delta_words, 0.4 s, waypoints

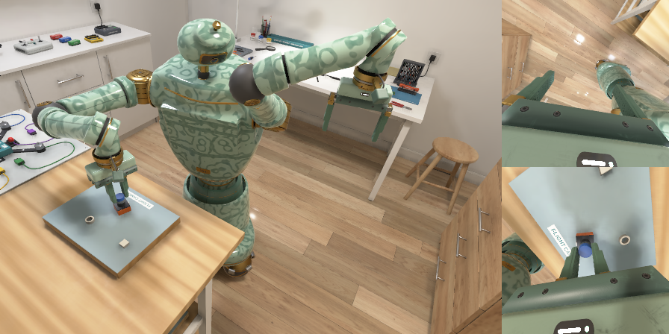R -310 611 590, 1 100 -1, -69 0 -73, 24. L 279 366 623, 0 100 0, -97 0 26, 110. Base. Camera 694, 6 63 78, 100 -9 0

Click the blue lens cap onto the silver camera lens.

R left 1 down 14 close 8 L right 0 B500500500
